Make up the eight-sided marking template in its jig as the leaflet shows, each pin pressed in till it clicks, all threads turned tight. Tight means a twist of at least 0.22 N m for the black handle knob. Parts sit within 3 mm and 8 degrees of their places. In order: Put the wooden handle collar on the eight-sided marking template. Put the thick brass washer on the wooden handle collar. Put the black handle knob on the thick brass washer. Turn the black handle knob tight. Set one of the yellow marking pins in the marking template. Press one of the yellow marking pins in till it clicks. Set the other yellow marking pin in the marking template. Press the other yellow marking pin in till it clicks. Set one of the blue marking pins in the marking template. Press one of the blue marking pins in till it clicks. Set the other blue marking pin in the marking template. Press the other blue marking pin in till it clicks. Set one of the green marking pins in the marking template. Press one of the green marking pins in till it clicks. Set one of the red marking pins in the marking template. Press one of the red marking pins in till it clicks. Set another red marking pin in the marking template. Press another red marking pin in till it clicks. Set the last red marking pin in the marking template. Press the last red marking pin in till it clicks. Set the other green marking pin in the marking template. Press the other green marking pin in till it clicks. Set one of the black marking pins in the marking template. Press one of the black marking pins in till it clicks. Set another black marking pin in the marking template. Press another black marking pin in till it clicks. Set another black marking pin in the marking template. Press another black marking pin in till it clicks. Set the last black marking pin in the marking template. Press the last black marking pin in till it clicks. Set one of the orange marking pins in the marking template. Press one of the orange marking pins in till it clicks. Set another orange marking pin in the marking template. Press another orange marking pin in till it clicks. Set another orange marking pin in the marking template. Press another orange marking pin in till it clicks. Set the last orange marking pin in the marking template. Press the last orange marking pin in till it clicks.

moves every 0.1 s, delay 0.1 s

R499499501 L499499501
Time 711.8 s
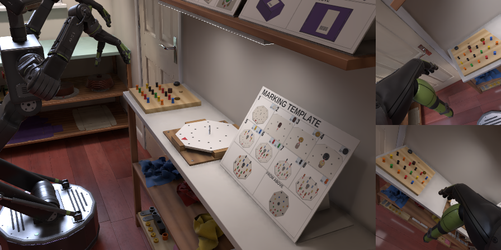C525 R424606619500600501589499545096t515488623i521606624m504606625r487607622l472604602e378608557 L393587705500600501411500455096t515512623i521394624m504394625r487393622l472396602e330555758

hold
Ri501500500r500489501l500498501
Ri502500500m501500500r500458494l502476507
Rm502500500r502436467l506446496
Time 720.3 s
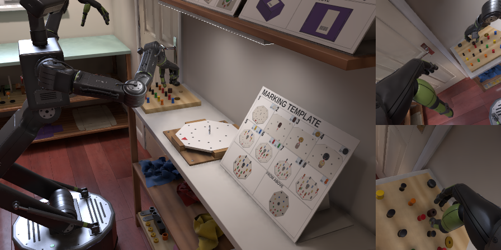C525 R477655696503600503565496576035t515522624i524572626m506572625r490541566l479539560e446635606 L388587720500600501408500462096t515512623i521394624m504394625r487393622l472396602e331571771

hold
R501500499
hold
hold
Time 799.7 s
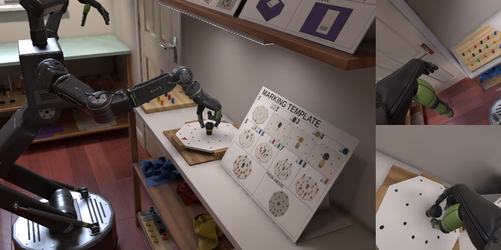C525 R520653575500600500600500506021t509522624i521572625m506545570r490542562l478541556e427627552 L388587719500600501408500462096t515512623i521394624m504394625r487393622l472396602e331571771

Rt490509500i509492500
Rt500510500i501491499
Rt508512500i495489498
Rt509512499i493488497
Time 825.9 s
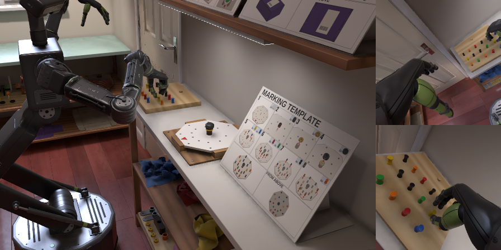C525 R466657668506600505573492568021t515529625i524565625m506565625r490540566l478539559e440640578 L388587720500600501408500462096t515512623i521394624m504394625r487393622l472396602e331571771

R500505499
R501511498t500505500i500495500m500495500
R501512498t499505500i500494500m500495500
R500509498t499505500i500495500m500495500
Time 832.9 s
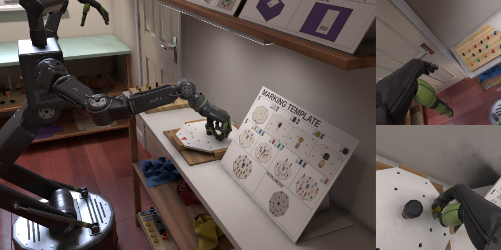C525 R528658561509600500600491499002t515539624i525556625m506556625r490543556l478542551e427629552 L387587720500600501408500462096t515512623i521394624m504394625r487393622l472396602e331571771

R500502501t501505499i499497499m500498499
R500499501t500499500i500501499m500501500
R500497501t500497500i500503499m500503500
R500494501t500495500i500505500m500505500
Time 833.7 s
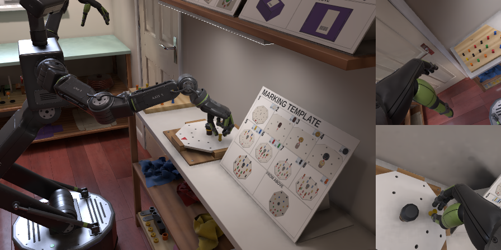C525 R529653561508600500600492499013t514533624i525561625m506561625r490543556l478542551e429628554 L388587719500600501408500462096t515512623i521394624m504394625r487393622l472396602e331571771

Rr500499505l500498504
Rt500499500r500499503l501499506
Rt501505500i499495500m500496500r500499506l501499505
R499499501t501505500i500495500
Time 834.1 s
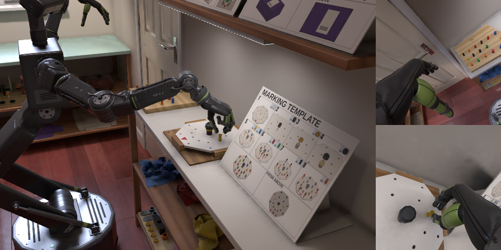C525 R529652561508600500600492499014t514532624i524562625m506562625r490541561l478540556e429627554 L388587719500600501408500462096t515512623i521394624m504394625r487393622l472396602e331571771

R500500500i500495500m500496500
Rt500504500i500495500m500496500
Rt500504500i500495500m500496500
R499501501i500494500m500496500
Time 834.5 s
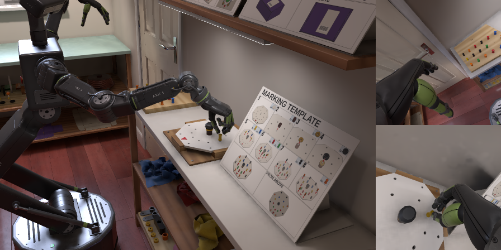C525 R530652561508600500600492499004t515537624i524556626m506557625r490540566l479539560e429627555 L388587719500600501408500462096t515512623i521394624m504394625r487393622l472396602e331571771

R498504501t500504500m500495500
R498507500t500501500i499498500m500499500
R499510499t500504499i499497499m500499499r500500498l500500498
R499516499r500500497
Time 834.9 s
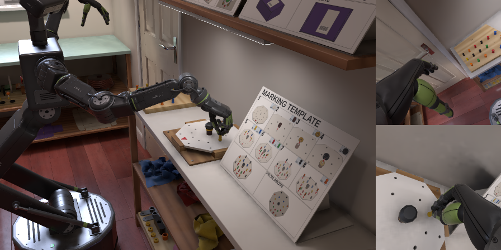C525 R530654561509600500600491499000t515542624i524552626m506552625r490540566l479539560e429628554 L388587720500600501408500462096t515512623i521394624m504394625r487393622l472396602e331571771

R500520499l501500497
R501517499r500500497
Rr500501498l501501498
Rr500501498
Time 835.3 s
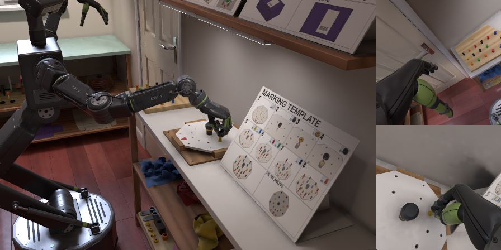C525 R529655561510599500599490499000t515544623i524552626m506554625r490540563l479539557e428629553 L386587720500600501408500462096t515512623i521394624m504394625r487393622l472396602e331571771

Rl500501499
R503515499
R502504500t501497500i500501499m500501500r500500501
R502491501t500490501i500510500m500507500r500500502l500500502
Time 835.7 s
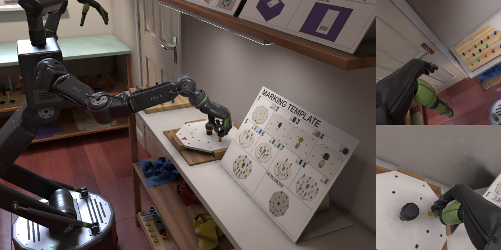C525 R529655561510600500600490499000t515544623i524552626m506554625r490541561l479540555e428629554 L387587720500600501408500462096t515512623i521394624m504394625r487393622l472396602e331571771

R500480505500499501500t500486501i501515501m500511501r500501503
R494472511500497500500t500487501i500512500m500510501r500500502
R484473525500496499500r500500502l500500502
R477478538500494500500m500502500e492497491
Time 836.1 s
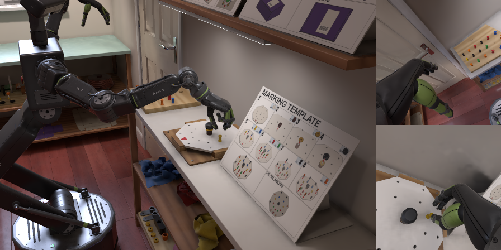C525 R528648564508600500600492502019t515530624i524565626m506564626r490541564l479540557e430627554 L388587719499600501408500462096t515512623i521394624m504394625r487393622l472396602e331571771

R474487546500493500500t500499500r500500502e492499491
R473495549500492500500r500499501l500499501e493499492
R472501550500491501500e495502495
R472502550501490501500
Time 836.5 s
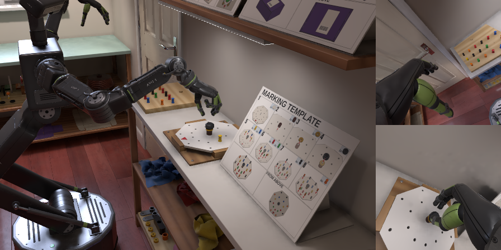C525 R517643584509600500599491513022t515528624i524565625m506565625r490540566l478539559e426626551 L388587719500600501408500462096t515512623i521394624m504394625r487393622l472396602e331571771

R472502550501490500500
R473501550500489500500
R473502550500488500500
R472503550501488501500
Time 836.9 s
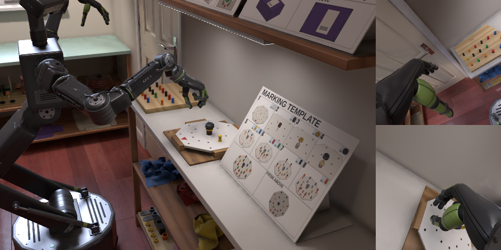C525 R506645605509600502596491528022t515528624i524565625m506565625r490540566l478539559e426628551 L388587719500600501408500462096t515512623i521394624m504394625r487393622l472396602e331571771

R472502550501489501500
R473502550500488500500
R473502550500488500500e512504516
R473502550500488500500
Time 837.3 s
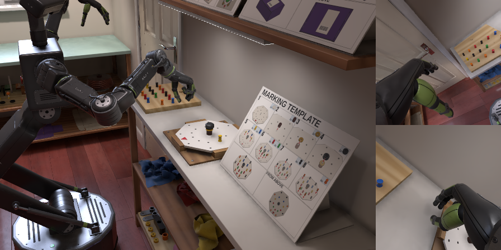C525 R494646626508600503589492544022t515528624i524565625m506565625r490540566l478539559e430631556 L388587720500600501408500462096t515512623i521394624m504394625r487393622l472396602e331571771

R473502549500488500500
R472503549500487500500
R472502549501487500500
R473502550501488501500
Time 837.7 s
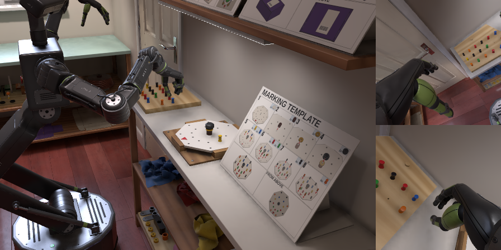C525 R483648648507600504580492560022t515528624i524565625m506565625r490540566l478539559e436633565 L388587720500600501408500462096t515512623i521394624m504394625r487393622l472396602e331571771

R473502549500489501500
R473502549500489500500
R473502549500489500500
R473502549500489500500e511500537
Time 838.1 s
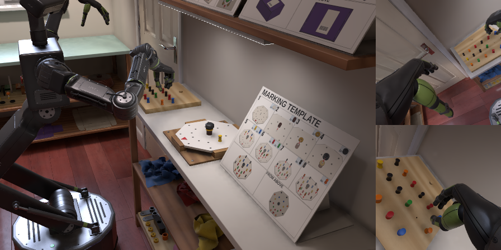C525 R471649670506600505568492573022t515528624i524565625m506565625r490540566l478539559e442636580 L388587720500600501408500462096t515512623i521394624m504394625r487393622l472396602e331571771

R472503549501490500500e508502538
R472502548501491500500e506503541
R472503548501492500500e504502543
R473504548500492499500
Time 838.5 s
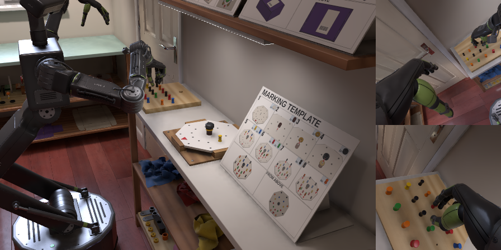C525 R460651691505600506557492582022t515528624i524565625m506565625r490540566l478539559e445637597 L388587720500600501408500462096t515512623i521394624m504394625r487393622l472396602e331571771

R475505545500493499500
R478507539501495500500
R484510526501497500500
R491511513
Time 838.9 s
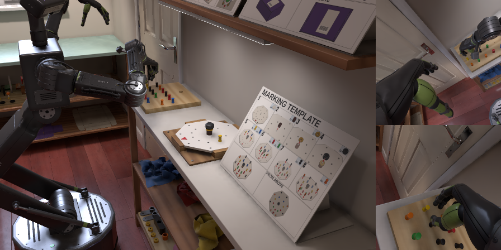C525 R450654710504600506550492587022t515528624i524565625m506565625r490540566l478539559e445638614 L388587720500600501408500462096t515512623i521394624m504394625r487393622l472396602e331571771

R497507504
hold
hold
hold
hold
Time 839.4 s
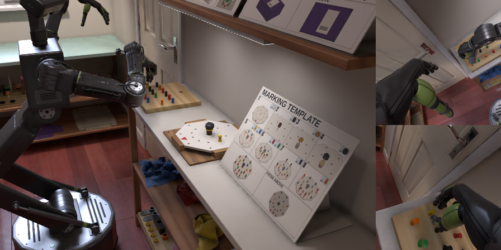C525 R449657712504600507549492587022t515528624i524565625m506565625r490540566l478539559e444640618 L388587720500600501408500462096t515512623i521394624m504394625r487393622l472396602e331571771

hold
R500499498
R500499497
hold
hold
